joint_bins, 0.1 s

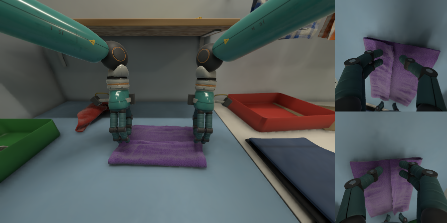R joints 96 33 -109 68 -59 65 42, 487 -101 42, -22 6 -97, -98 0 22, 34, tips 0 -26 145, 12 25 147, -12 25 146. L joints 89 39 -96 72 -72 73 46, 485 136 46, -22 -4 -97, 98 2 -22, 34, tips 0 26 145, 12 -25 146, -12 -25 146. Torso joints 485. Base. Head 0 29. Camera 199 0 288, 88 0 -48, 0 -100 0

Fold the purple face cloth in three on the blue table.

132 129 127 132 125 125 132 71 128 128 128 128 128 128 128 128 128 130 129 128 130 126 127 130 69 128 128 128 128 128 128 128 128 128 128 128 128 128 128 128
